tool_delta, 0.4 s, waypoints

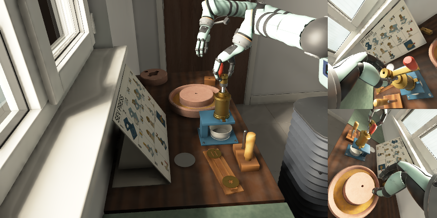R 155 410 1154, 0 100 0, -54 0 -84, 35, tips 13 16 105, 17 63 106, 3 63 105. L 191 397 863, 1 100 1, 92 -1 40, 30, tips 13 -18 104, 18 -60 105, 3 -60 105. Base. Camera 661, -3 52 86, 100 5 0

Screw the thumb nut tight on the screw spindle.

R500500500499500500500t500500500i500501500m500500500 L500500498501500450478t500491499i499507499m501504500 B499500500
